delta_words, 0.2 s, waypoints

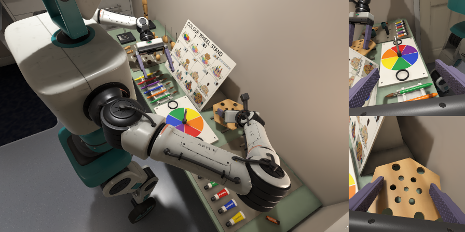R 288 710 532, 3 71 71, 100 0 -5, 105. L -60 622 699, 34 47 -81, -92 0 -39, 128. Base. Camera 787, 2 82 58, 100 -2 0

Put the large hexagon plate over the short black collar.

R left 1 up 57 near 1 tipaway 0 close 10 L right 0 B500500500
